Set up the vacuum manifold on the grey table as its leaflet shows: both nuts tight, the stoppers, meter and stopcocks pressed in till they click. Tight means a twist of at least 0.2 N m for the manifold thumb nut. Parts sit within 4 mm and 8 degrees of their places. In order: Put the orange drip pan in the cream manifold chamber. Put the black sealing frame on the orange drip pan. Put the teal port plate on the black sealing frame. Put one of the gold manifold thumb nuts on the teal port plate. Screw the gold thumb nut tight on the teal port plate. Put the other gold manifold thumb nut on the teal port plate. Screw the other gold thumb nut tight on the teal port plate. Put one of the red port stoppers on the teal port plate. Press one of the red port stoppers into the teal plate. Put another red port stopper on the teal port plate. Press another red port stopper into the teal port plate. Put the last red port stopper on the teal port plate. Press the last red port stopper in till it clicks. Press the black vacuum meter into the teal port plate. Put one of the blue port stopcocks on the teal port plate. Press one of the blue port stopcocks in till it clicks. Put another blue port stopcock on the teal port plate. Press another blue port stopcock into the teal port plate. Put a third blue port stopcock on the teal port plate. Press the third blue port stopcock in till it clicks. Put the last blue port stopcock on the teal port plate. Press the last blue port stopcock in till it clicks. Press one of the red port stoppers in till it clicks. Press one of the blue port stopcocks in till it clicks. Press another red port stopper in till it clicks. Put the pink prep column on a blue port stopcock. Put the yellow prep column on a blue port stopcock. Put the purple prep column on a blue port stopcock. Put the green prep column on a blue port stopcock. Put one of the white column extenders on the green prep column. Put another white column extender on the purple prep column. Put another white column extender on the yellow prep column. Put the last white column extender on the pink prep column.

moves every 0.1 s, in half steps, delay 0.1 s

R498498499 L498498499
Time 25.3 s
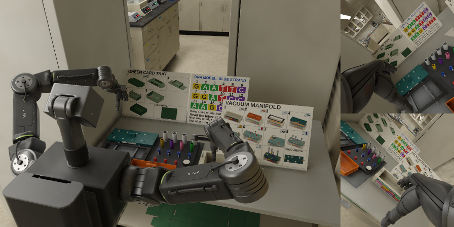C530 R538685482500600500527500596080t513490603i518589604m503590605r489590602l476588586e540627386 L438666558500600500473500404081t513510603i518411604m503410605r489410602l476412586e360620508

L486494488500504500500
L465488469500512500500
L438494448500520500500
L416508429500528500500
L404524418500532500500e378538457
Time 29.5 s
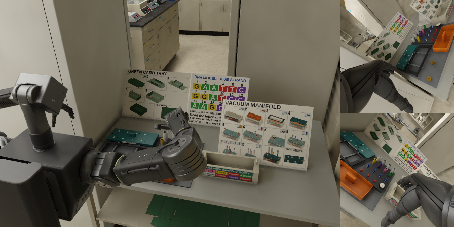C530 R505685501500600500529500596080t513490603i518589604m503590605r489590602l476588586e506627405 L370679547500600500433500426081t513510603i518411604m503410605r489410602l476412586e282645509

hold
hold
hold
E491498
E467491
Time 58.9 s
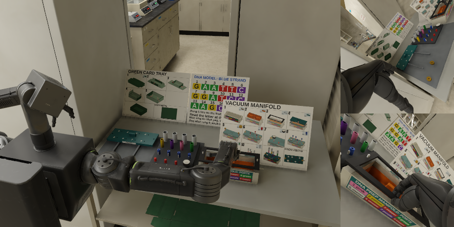C530 R557724516506599512530487595005t512530604i519548605m506549606r492534552l484529551e521664421 L371679546500600500433500426081t513510603i518411604m503410605r489410602l476412586e282645509

R498512499
hold
hold
hold
R498502499t503520492i498489496m498489495l499500500
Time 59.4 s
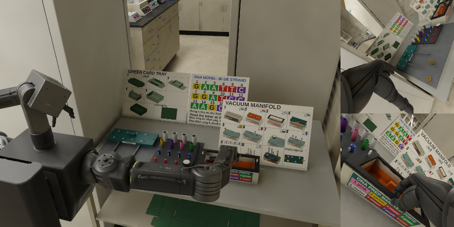C530 R557727516506599513530486594005t512530604i519548605m506549606r492534552l484529551e521664422 L371679546500600500433500426081t513510603i518411604m503410605r489410602l476412586e282645509

Rt501500500i500499500m500499500l500501500
Rt500499500i500501500m500501500l501500500
R497496497t500499500i500501500m501501500l501500500
Rt500499499i500502499m500502499
R498496499t500498499i500502499m500502499
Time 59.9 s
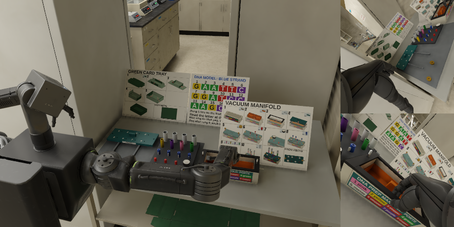C530 R557728516506599513530486594010t512528604i519550606m506551607r492534552l484529551e521664422 L371679546500600500433500426081t513510603i518411604m503410605r489410602l476412586e282645509

Rt500492500i500508499m500508499r500500502l500501500
R498492499t501488501i500512500m500512500l499503500
R498472499t501490501m499510500
R494446501t501495501m499505500r500500502l499502499
R473432517l500501500
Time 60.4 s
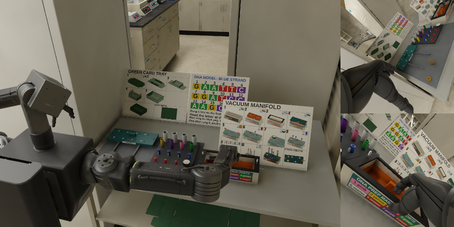C530 R557726516506599513530486594031t512517604i519561605m506562606r492534553l483531550e521664422 L371679546500600500433500426081t513510603i518411604m503410605r489410602l476412586e282645509

R447432534497500500500l500501500
R420450554
R403468568496500502500
R393484575496498502500
R389494577
